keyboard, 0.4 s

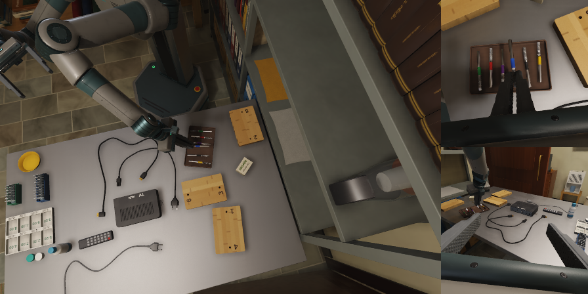R -707 784 497, 70 23 -68, -71 13 -69, 128. L -136 985 309, 50 87 -1, -2 0 -100, 7. Base. Camera 1053, 0 96 29, 100 0 0

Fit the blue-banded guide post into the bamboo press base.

L> x7
